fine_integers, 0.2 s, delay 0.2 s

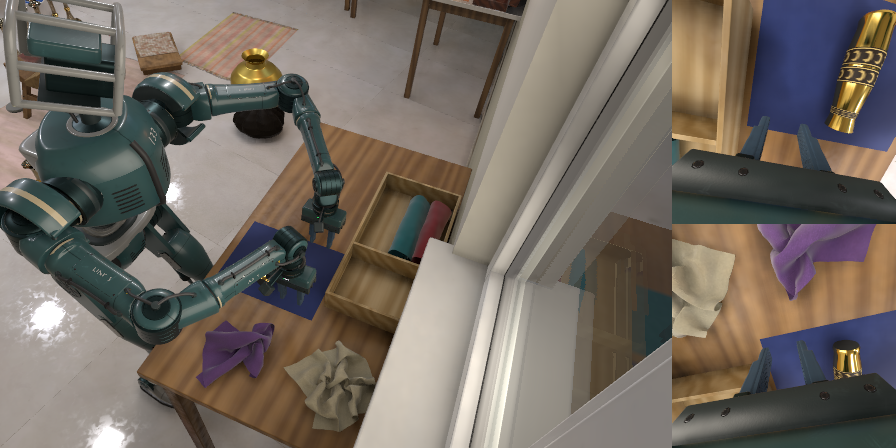R 496 -5 90, 2 -1 -100, -100 0 -2, 36. L 486 201 75, 0 -10 -100, -100 1 0, 40. Base. Camera 780 -563 1102, -21 62 -76, 92 39 6
49621,-483,9035,-22218,22152,-380,3608,48593,20071,7490,21624,-21833,1042,3982,0,0,0

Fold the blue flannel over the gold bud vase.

51635,2360,4503,-22314,22250,-179,3608,51765,21324,4207,22091,-22312,104,3580,-1,13,0
